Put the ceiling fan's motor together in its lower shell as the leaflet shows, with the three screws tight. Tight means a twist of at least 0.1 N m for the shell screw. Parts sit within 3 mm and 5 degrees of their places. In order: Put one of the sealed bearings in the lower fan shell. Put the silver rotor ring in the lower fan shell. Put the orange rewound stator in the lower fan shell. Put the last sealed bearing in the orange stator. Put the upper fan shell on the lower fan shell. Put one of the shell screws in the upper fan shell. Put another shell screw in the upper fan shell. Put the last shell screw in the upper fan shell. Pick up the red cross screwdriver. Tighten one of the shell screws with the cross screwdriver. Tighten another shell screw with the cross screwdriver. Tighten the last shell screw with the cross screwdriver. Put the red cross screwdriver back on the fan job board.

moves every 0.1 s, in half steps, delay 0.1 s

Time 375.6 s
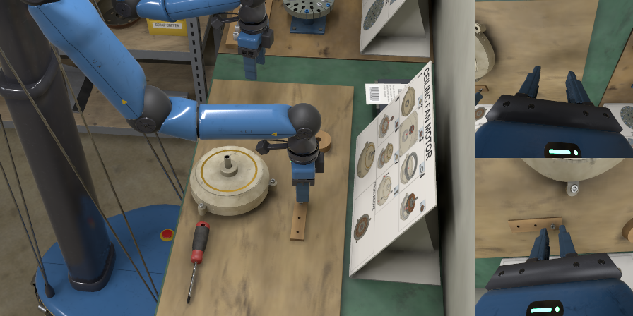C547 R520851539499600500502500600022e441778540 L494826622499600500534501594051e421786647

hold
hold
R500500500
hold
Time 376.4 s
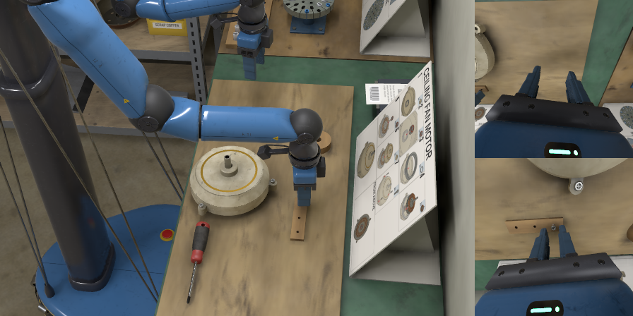C547 R519855539500600500502500600022e442777540 L494826622500600500534500594051e420786647

R500512500500500500477
R500506500
R500502500
hold
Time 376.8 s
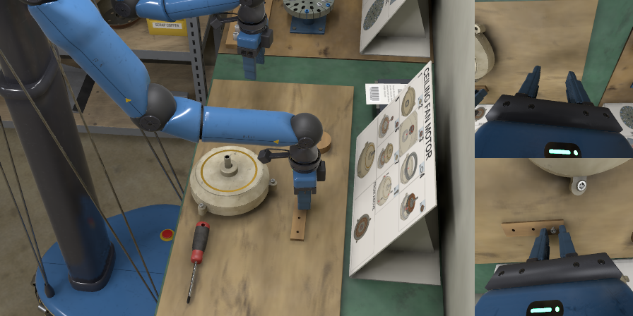C547 R520856539500600500502500600021e442777540 L494826622500600500534500594051e420786647

hold
hold
R499496502
R498476501500498500500
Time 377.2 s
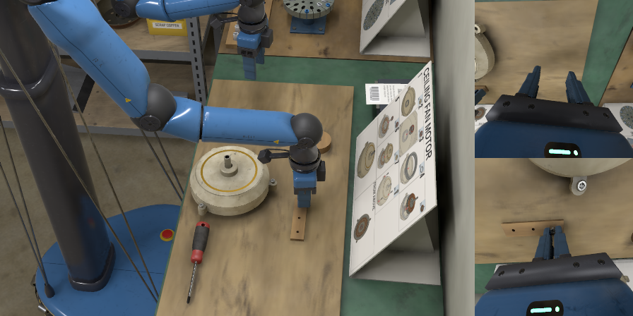C547 R520856539500600500502500600009e442777540 L494826622500600500534500594051e420786647

R493454504500492500500
R474444520500472500500
R451446537500450500500
R438450546500436500500
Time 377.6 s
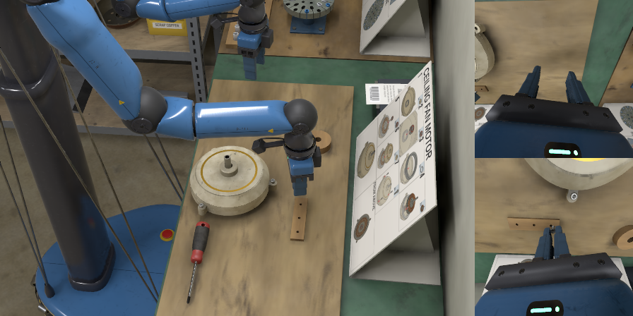C547 R514845543500600500481500598009e434781541 L494826622500600500534500594051e420786647

R436456547500434500500
R438466548499434502500
R438476546499432502500
R438488546502432501500
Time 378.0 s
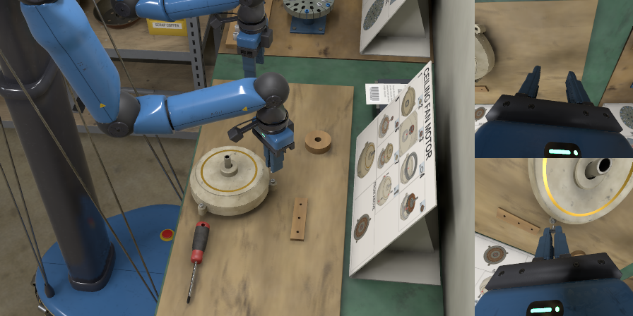C547 R500837553500600499435501576009e421784543 L494826622500600500534500594051e420786647

R438496548502432501500
R438500548499434502500
R438500548499434502500
R438500546500434500500
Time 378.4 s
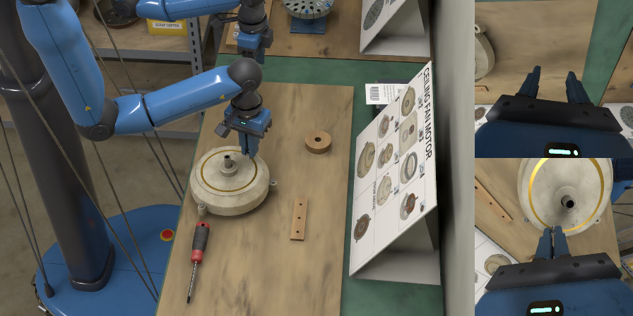C547 R486836564500600500406500533009e410786542 L494826622500600500534500594051e420786647

R438500546502434501500
R438502546502434501500
R441508544500436500500
R451522537500448500500
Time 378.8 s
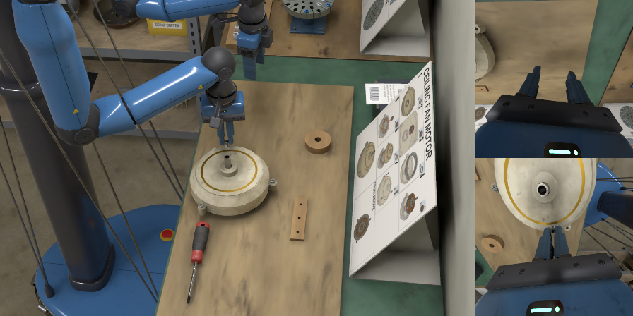C547 R473837574501600499401501483009e401786539 L494826622500600500534500594051e420786647

R464534528501462502500
R479534515502476501500
R490526508500488500500
R495514503500496500500
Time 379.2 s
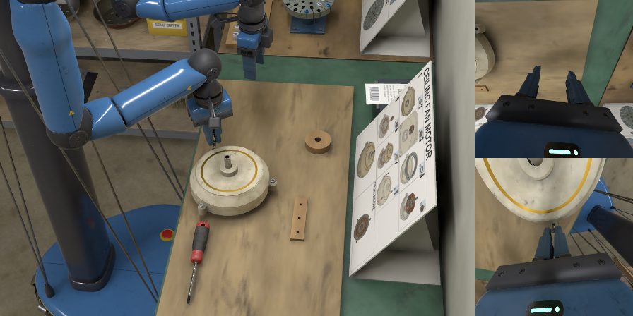C547 R467844579500600500407500463009e399786538 L494826622500600500534500594051e420786647

hold
hold
hold
R500500500
R500502500
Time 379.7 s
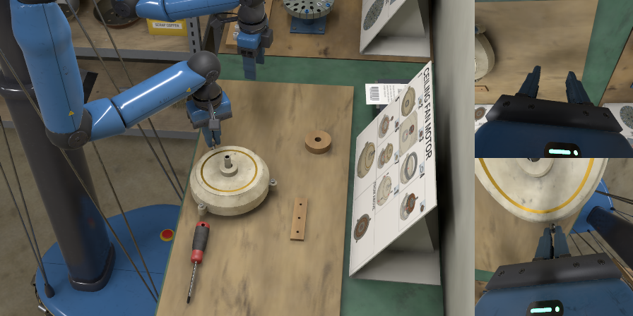C547 R467845579500600500407500463009e399786537 L494826622500600500534500594051e420786647

R499506502
R499510502
R500510500
R500510500
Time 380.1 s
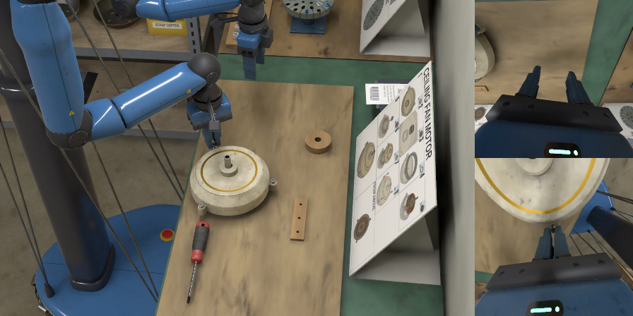C547 R467846579500600500407500463009e399786538 L494826622500600500534500594051e420786647

R500510500
R500510500
R500512500
R500512500
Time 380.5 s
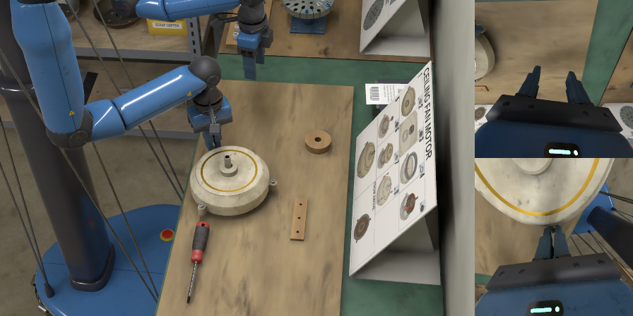C547 R467849579500600500407500463009e399786538 L494826622500600500534500594051e420786647

R500508500
hold
hold
R501502498500500500513
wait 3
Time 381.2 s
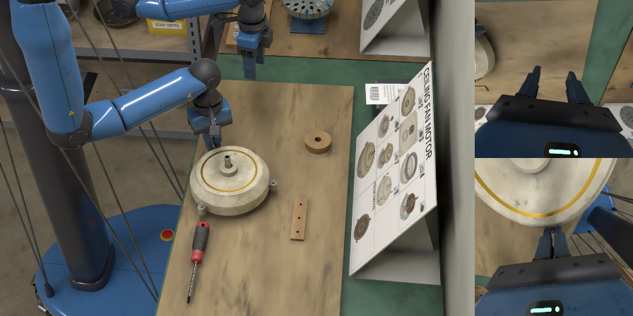C547 R467850579500600500407500463009e399786538 L494826622500600500534500594051e420786647

hold
hold
R500488500500500500530 L502496492496494501505
R499466498 L504488476488482505500
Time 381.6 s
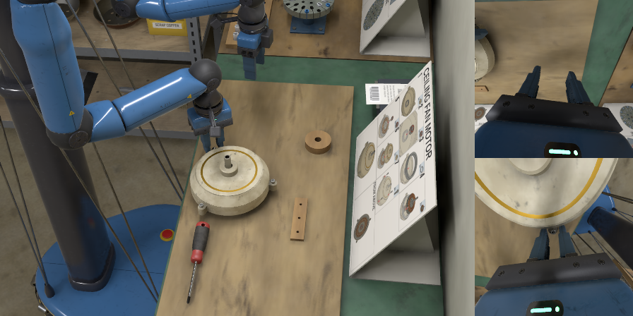C547 R467850579500600500407500463029e399786538 L494826621500600499533501594051e421786647

R498448483500502500500 L509478459483468510500
R497436458500508500500 L515470442475456516500
R494434434500514500500 L518468432471448523500
R491438423499516502500 L516464430470446527500
